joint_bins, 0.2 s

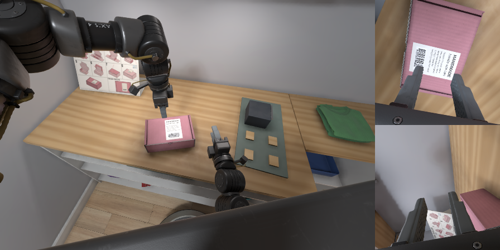R joints -6 17 -56 132 67 -21 -111, 445 -182 140, 99 -6 -11, -11 0 -99, 31. L joints 108 -2 -113 81 -69 21 82, 543 12 202, 0 0 -100, 100 -3 0, 40. Torso joints 759. Head -10 53. Camera 123 -13 647, 59 -10 -80, -17 -98 0

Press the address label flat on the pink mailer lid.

done
